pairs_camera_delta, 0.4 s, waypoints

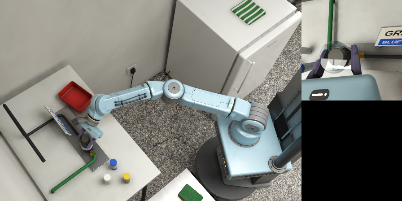R -321 169 1579, -55 80 25, -75 -60 29, 53. Base. Camera 1583, 5 -49 -87

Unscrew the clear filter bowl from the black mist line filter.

position x=-2 y=+0 z=-7 rotation rx=-1.3 ry=-0.5 rz=+0.2 grip=-9 | base forward=+0 left=+0 turn_left=+0.0
